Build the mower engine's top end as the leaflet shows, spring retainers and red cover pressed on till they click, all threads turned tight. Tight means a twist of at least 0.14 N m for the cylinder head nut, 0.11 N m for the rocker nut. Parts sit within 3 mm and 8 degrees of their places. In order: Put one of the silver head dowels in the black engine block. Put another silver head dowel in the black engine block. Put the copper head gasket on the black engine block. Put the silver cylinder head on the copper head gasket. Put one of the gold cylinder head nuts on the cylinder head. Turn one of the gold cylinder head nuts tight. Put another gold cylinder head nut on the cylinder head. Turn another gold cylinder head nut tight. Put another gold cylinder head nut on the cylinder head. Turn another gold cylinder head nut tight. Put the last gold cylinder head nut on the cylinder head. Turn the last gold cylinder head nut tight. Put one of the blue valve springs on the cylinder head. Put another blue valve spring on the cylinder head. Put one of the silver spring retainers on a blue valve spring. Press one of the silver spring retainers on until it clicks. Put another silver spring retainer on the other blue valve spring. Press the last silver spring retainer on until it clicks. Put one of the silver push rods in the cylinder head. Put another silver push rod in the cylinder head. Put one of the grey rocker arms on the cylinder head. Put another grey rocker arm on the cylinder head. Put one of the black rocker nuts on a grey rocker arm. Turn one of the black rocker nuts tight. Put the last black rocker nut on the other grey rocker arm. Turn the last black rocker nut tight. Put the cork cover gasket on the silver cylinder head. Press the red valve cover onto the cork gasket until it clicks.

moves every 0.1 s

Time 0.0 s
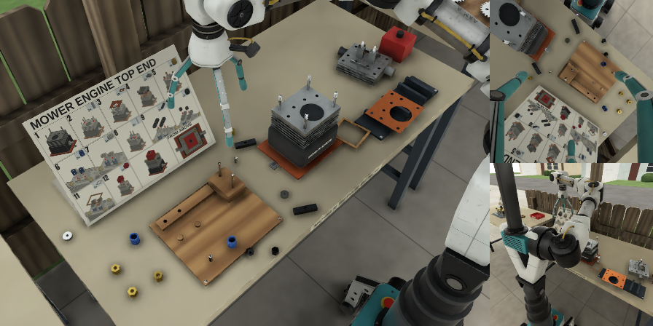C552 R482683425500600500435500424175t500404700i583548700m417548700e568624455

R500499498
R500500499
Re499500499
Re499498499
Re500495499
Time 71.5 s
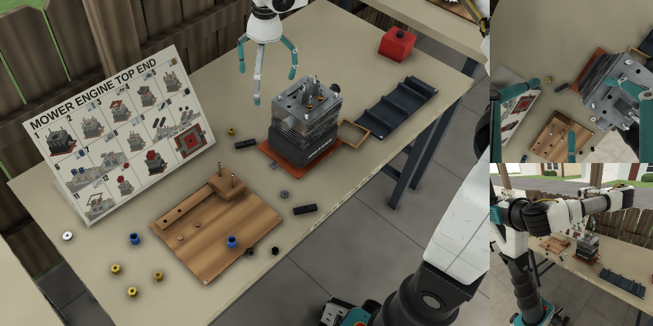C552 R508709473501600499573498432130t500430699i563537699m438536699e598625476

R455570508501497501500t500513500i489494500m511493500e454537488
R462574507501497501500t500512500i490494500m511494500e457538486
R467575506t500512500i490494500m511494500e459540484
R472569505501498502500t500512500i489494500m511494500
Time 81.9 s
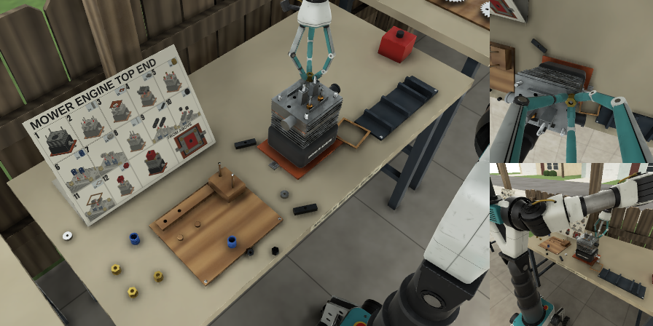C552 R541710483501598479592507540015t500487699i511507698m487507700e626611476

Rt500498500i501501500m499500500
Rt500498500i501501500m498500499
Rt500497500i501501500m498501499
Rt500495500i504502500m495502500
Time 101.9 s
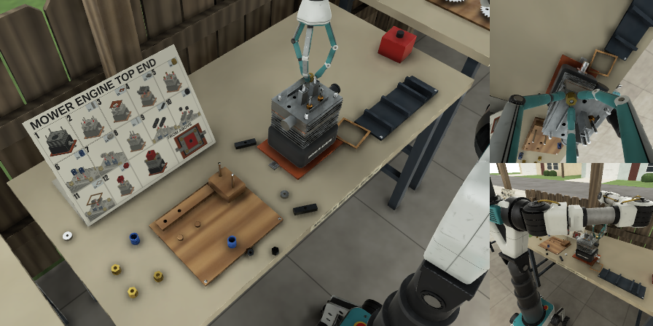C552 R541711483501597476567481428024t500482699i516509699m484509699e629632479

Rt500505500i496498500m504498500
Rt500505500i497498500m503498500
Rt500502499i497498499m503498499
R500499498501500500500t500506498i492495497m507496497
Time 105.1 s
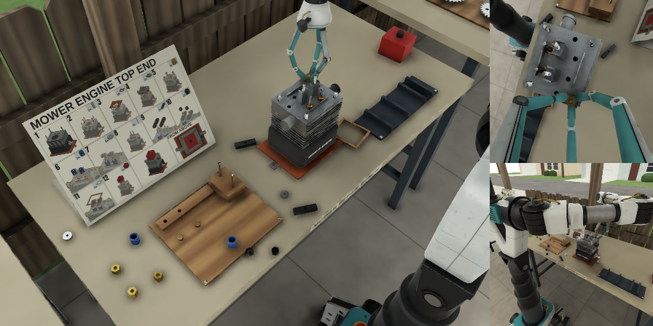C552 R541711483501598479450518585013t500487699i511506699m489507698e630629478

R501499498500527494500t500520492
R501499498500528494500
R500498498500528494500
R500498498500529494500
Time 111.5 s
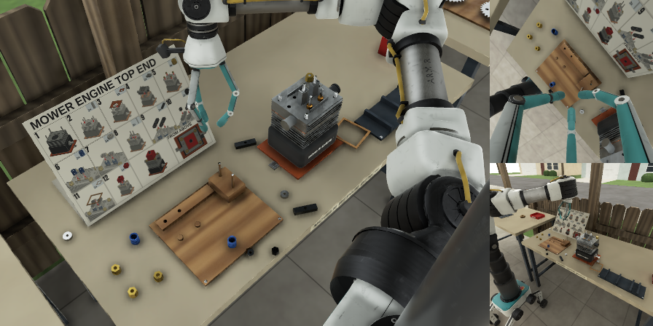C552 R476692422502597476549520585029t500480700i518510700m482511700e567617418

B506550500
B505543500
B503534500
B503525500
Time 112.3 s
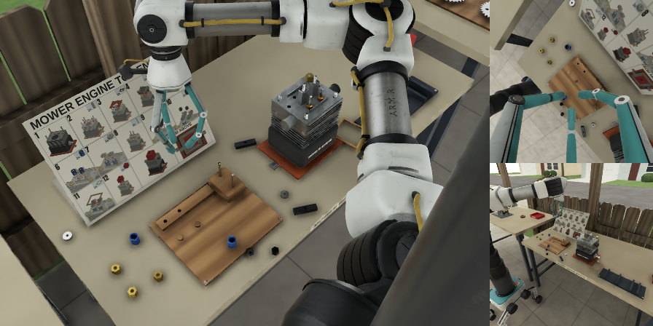C552 R463692409501597476549521585029t500480700i518510700m482511700e551618403

hold
hold
hold
hold
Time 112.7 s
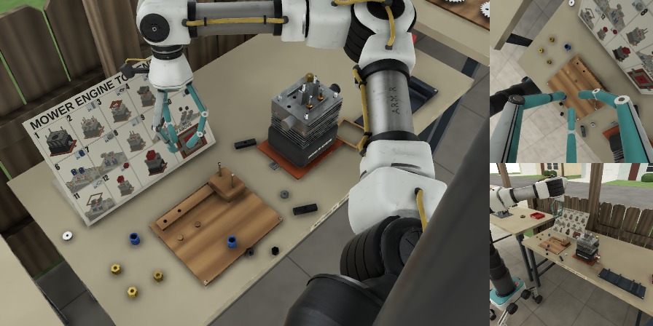C552 R463692409501597475549521585029t500480700i518510700m482511700e551617403

hold
hold
hold
R495509487502497501500t500498500i501501500m499501500
R488521475503494502500
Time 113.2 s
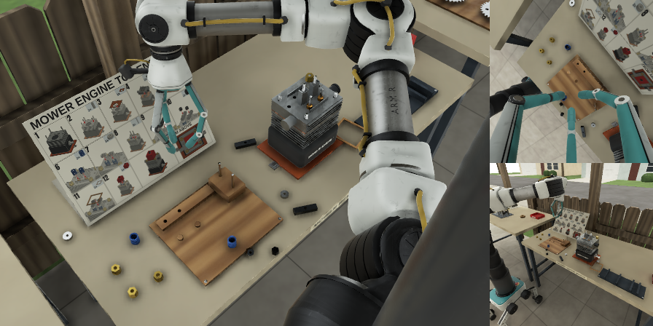C552 R462693409501597476548521585029t500479700i518511700m482511700e550617403

R481536460505491502500
R475545450506488503500
R472551444507487503500e475512503
R471553441507486503500
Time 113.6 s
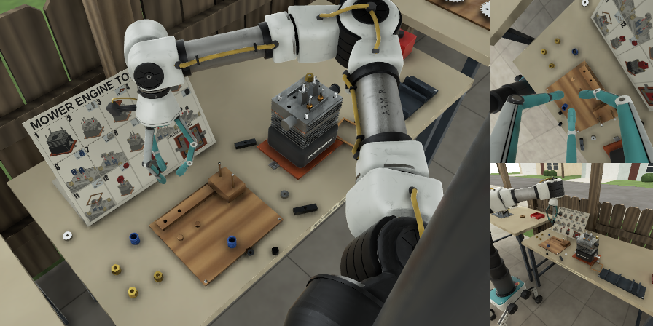C552 R456706396502598482538516591032t500478700i519511700m481511700e545621404

R471554440507485503500
R471554440507485503500
R471554440506485503500
R471554440506485503500
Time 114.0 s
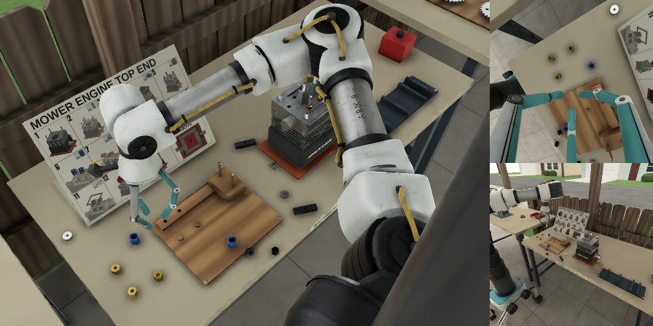C552 R447723379502599490523510597032t500478700i519511700m481511700e532625404

R471555440507485503500e445522492
R471554441507486503500
R474549446506487502500
R478541454505489501500
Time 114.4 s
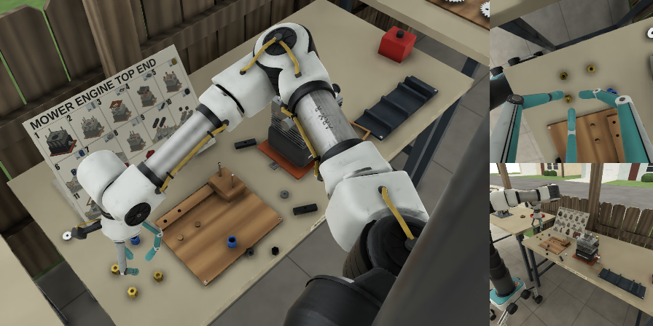C552 R438740361501600497507503600032t500478700i519511700m481511700e514633401

R486527469504492501500
R493514482
hold
hold
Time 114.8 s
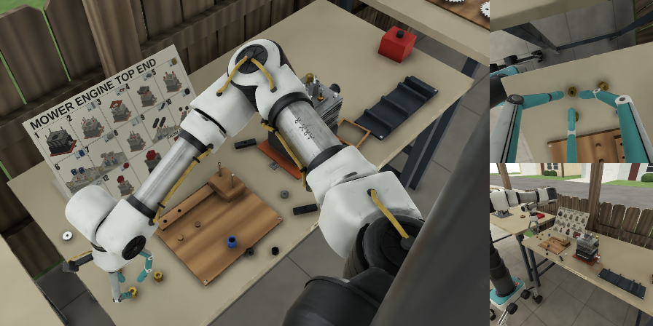C552 R434747354500600500500500600032t500478700i519511700m481511700e505637398

hold
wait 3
R499500499
hold
hold
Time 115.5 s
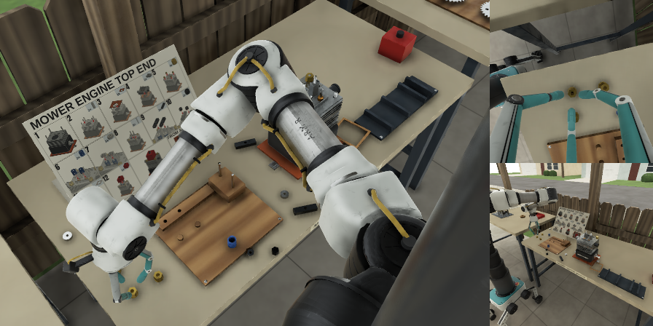C552 R434747354500600500500500600032t500478700i519511700m481511700e505637398

R500499499
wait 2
R500511499500493500500e500505499
R499522500500486500500e496509497
R499529500500485500500e494513496
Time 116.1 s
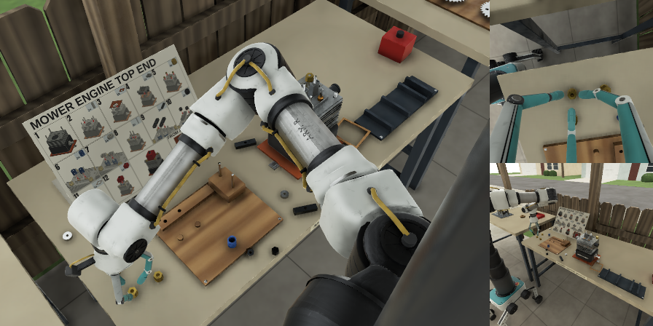C552 R434751354500600500492500600032t500478700i519511700m481511700e505638397

R499528500
R500520499
hold
hold
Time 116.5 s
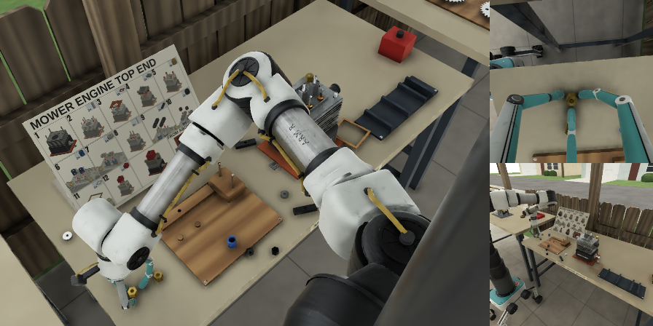C552 R434757354500600500486500599032t500478700i519511700m481511700e503642396

hold
hold
Rt500503500i497498500m503498500
Rt500509500i492495500m508495500
Rt500502499i497498499m503498499
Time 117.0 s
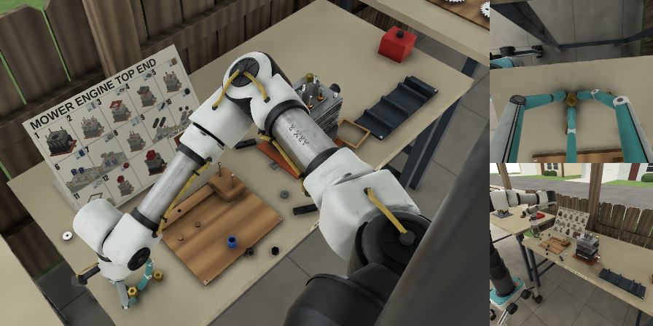C552 R434757354500600500486500599021t500483700i514508700m486509700e503642396

Rt500507498i491495497m509495497
Rt500504500i497498500m503498500
Rt500503501
Rt500499500i498499500m502499500
Rt500504497i492495496m508495496
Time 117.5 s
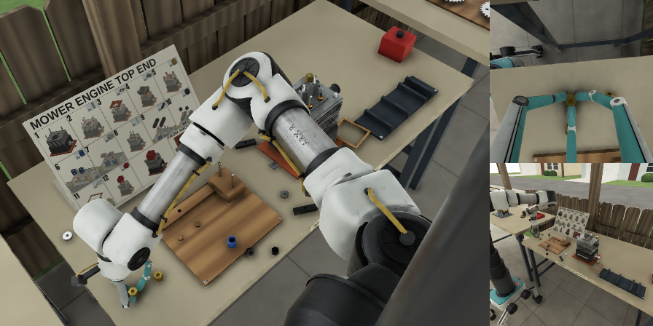C552 R434757354500600500486500599016t500485700i512507700m488507700e503642396

Rt500509495i486492493m514492493
Rt500510496
R500497499
R500488499
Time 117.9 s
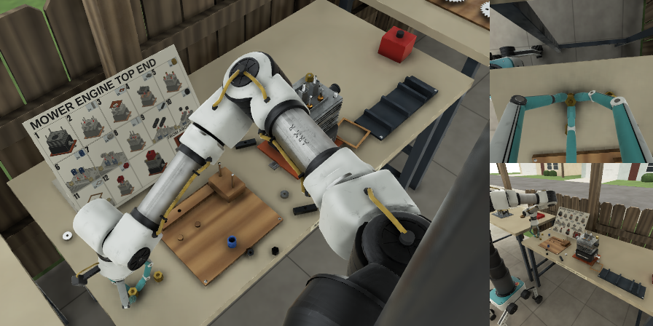C552 R434757354500600500486500599013t500485698i511506698m489506698e503642396

R500479499m512493495
R500480498
R500486498
hold
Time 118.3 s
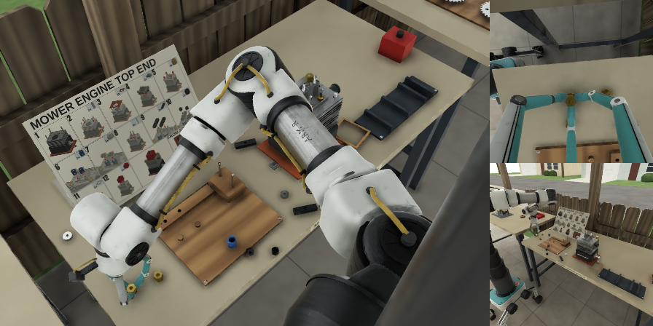C552 R434752354500600500486500599013t500485698i511506698m489506698e504640397

hold
hold
hold
R512494509500487500500
R524488520500474500500e528484511
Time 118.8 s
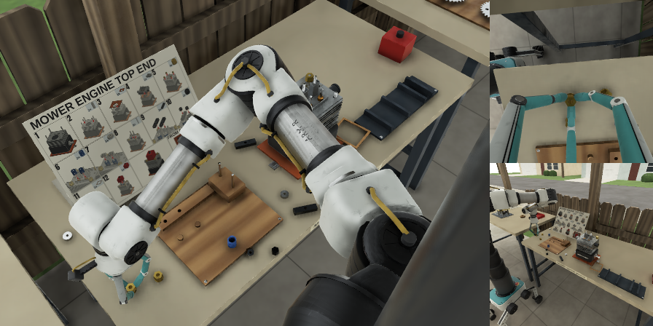C552 R434752355500600500484500599013t500485698i511506698m489506698e505639397

R538481533500460500500e545475516
R548476540500451500500
R552474544500445500500
R555473546500443499500
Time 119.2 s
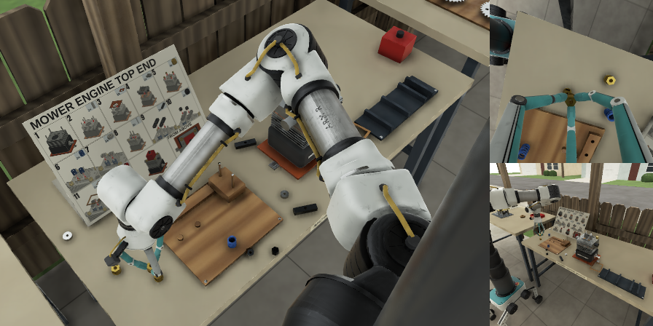C552 R447745367499600500441499581013t500485698i511506698m489506698e521631402

R555472546500442499500e575486509
R555472546500441499500e578490504
R555472546500441499500
R554472546500441500500e577500494
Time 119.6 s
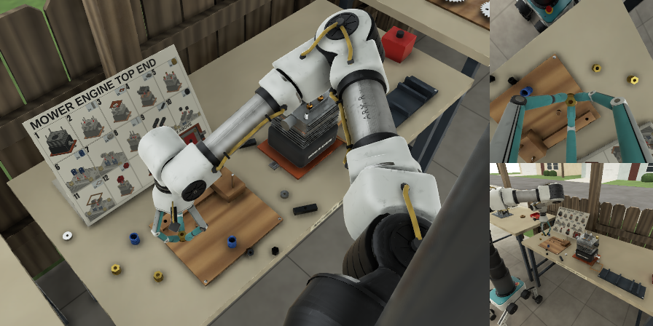C552 R463737382499600500405500531013t500485698i511506698m489506698e545627405

R554473546501441499500e577504491
R554473546501441499500e573505486
R555472547501441499500e569505483
R555472547501441499500e565504479
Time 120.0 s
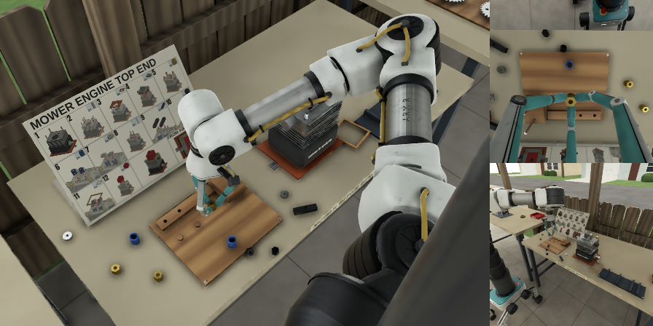C552 R480729397499600500405499470013t500485698i511506698m489506698e568628401

R555472547500441499500e560506478
R555473547500441499500e555508477
R554473546500441499500e549510476
R554472546501441500500e544511476
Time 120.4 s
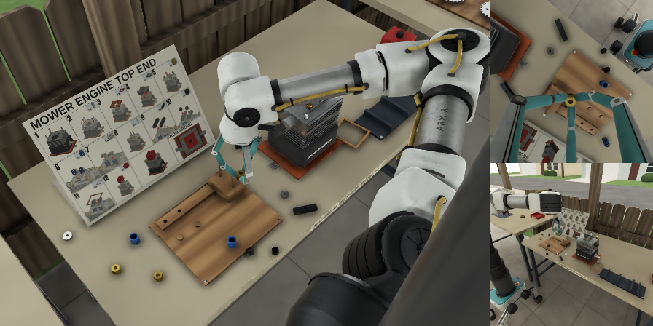C552 R497721412500600499441499420013t500485698i511506698m489506698e586630394

R555472546501441500500
R555472546501441500500
R555473546501440499500
R555472547501440499500
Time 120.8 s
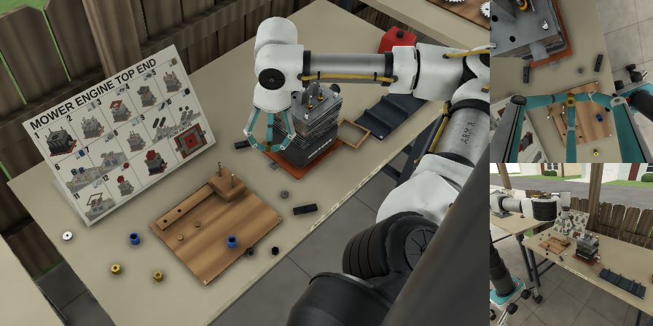C552 R514713427499600500499500400013t500485698i511506698m489506698e597634388

R555472547501441499500t500508498m513493495
R554475545501442499500
R548486539501449499500
R538497531500458499500
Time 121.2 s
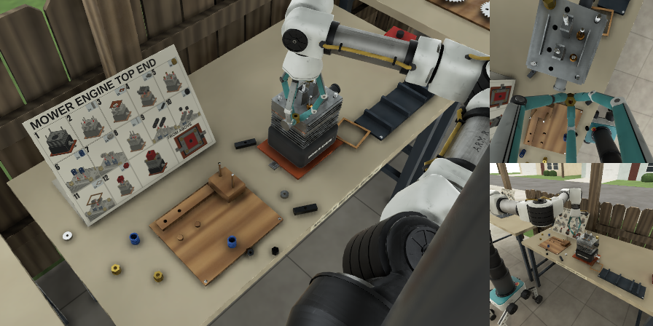C552 R530705442499600500557500418013t500485698i511506698m489506698e602635384

R525502520500473499500
R513502510
R505500503501494500500
hold
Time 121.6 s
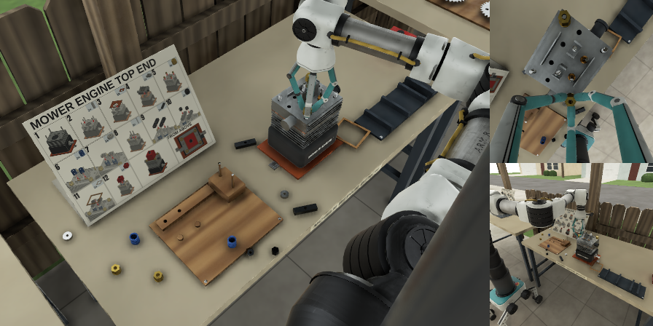C552 R537706447500600499574499433013t500485698i511506698m489506698e603635383

hold
hold
R499499498
R499500498501501500500
R499500498
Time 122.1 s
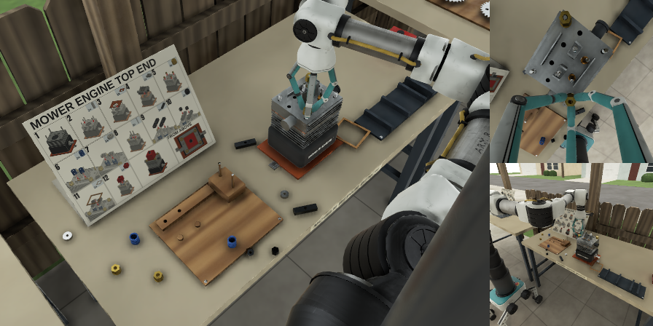C552 R536707447500600500575500434013t500485698i511506698m489506698e603636383

R499500498
R500502498
R500503498
R500503498
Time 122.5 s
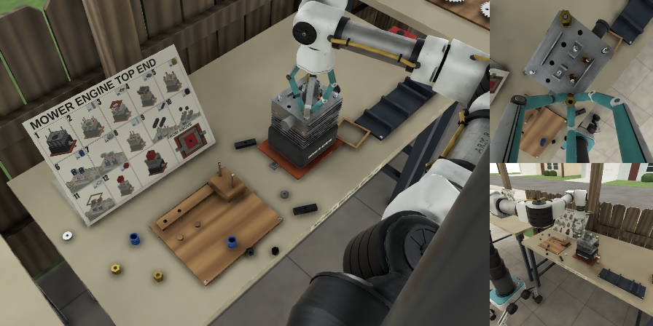C552 R536708447500600500574500433013t500485698i511506698m489506698e603636383

hold
hold
hold
hold
R500503499
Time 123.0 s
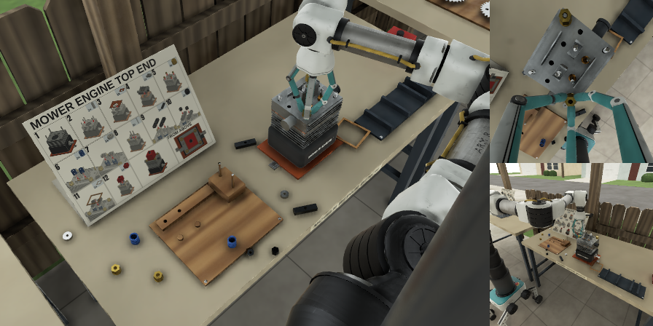C552 R536708447500600500574500433013t500485698i511506698m489506698e603636383

R500507498501503500500
R499508497506519499500e505506495
R498505495513538498500e508510491
R498501494520553500500
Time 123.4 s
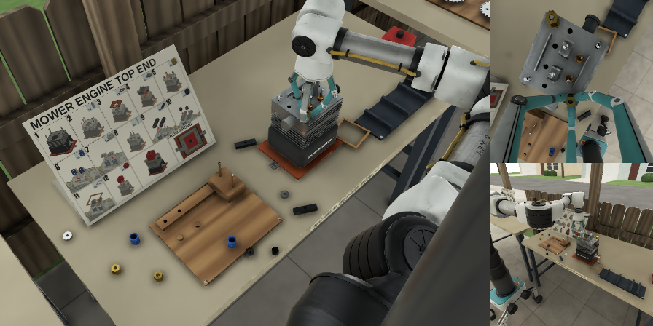C552 R536710447502600508558505419013t500485698i511505698m490506698e604637382

R497501494522562502500
R498501496519567507500
R498500498513571511500
R499500499509573515500i485495495m510491496e501502498
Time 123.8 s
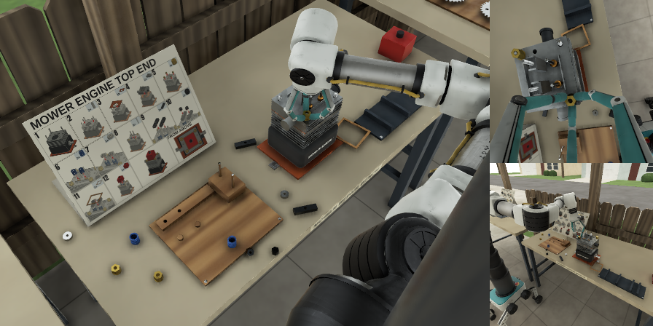C552 R536711447507597523491523403014t500485698i512505698m491507697e607639379

R500499500507574517500
R501499500507574518500
R501499500506574518500
R501499499506574518500e501504498
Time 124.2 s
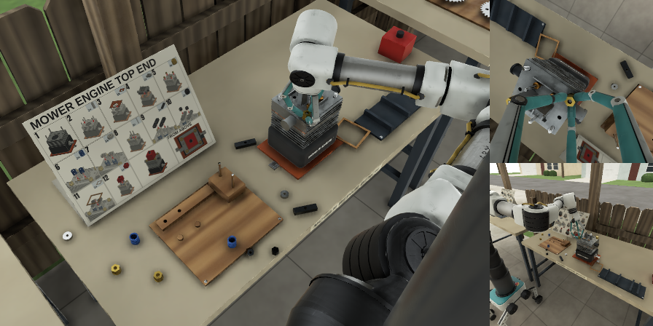C552 R536711447507597523422520441014t500485698i511505698m489506698e607639379

R501499499506574518500
R501499499506575518500
R501499499506575518500
R501499499506574518500i488494496m513490494
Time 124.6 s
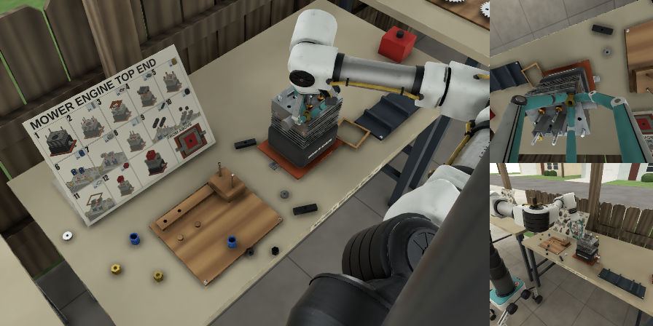C552 R536711447507597524401503516014t500486698i510506698m488506699e607640379

R501499499506574518500e500503499
R501498499506574518500
R501498498506574518500
R501498498506574518500
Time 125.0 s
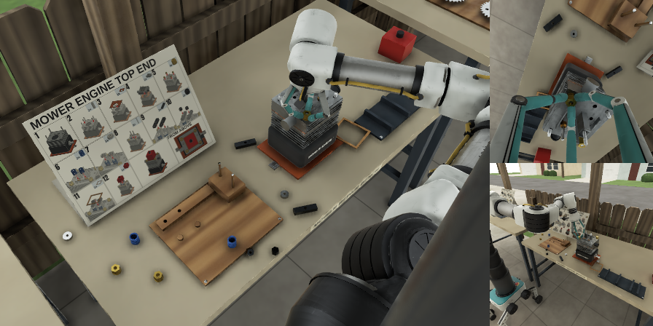C552 R536710448507597524443485581014t500486698i511506698m489507699e607640379

R500498498506574518500e500504499
R500498498506574518500t500506499i486494495m514489493
R500498498506574518500
R500498498506574518500
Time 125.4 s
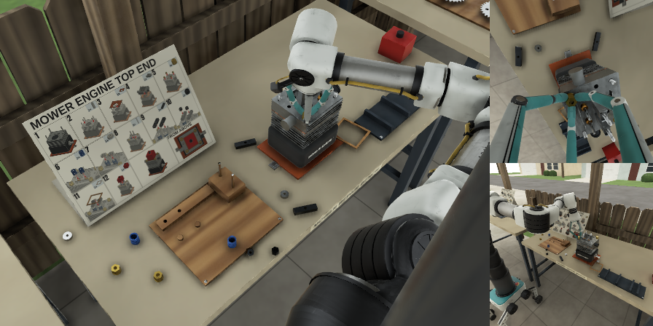C552 R536710448508597523520476595014t500486698i511506699m489507699e607641379

R500498497506574518500
R499498497506574518500
R499498498507574518500
R499498498507574518500
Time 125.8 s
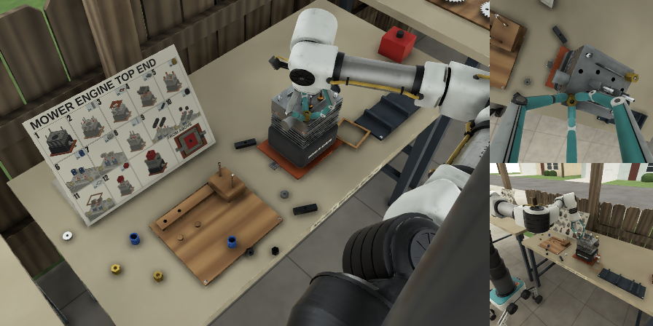C552 R536710447508597523585482549014t500486698i512506699m490507698e607640379

R499498498506570517500t500505499i488495496m509492496
R499498498505552513500t500502500i496499499m503497499
Rt500500499i500501500m499500501
Rt500499500i501501500m498501501
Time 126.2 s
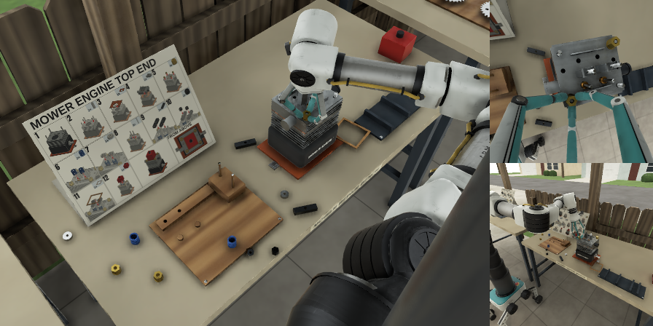C552 R536710447507597524600493498016t500485698i513507700m489508699e607640379

Rt500498500i501501500
Rt500497500i501501499m498501499
Ri502501499m498501499
Rt500499500
R500498498t500499500i503502500m497501500
